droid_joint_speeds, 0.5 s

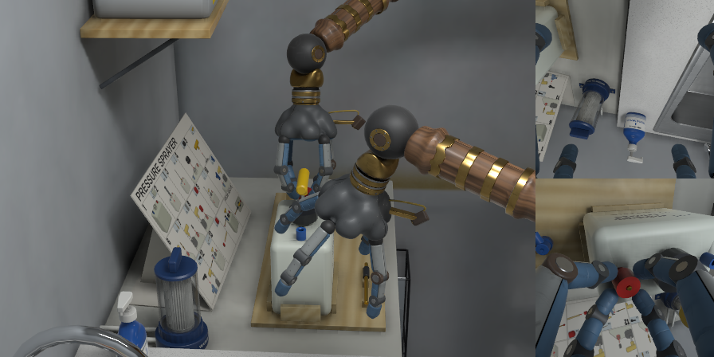R joints 2 74 -106 71 94 -57 -2, 619 230 214, -14 29 -95, 37 90 22, 32, tips 0 -25 178, 27 0 180, 0 26 178, -24 -1 178. L joints -48 -51 69 132 44 -81 -10, 403 543 268, 36 5 -93, -91 23 -34, 195, tips 0 110 179, 110 0 179, 0 -110 179, -110 0 179. Torso joints 637. Base. Camera -191 1672 1084, 47 -76 -45, -86 -52 -3

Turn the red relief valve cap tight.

[-0.19, -0.07, 0.18, -0.39, 0.16, -0.39, -1.15, 0.82, 0.000, 0.000, -0.001, 0.001, 0.000, -0.003, 0.000, 0.000, 0.000, -0.002, 0.002, 0.000, 0.00, 0.00, 0.01, 0.01, 0.00, -0.01, 0.01, 0.00, 0.000, 0.000, 0.000, 0.000, 0.000, 0.000, 0.000, 0.000, 0.000, 0.000, 0.000, 0.000, -0.004, 0.000, 0.000, 0.000]
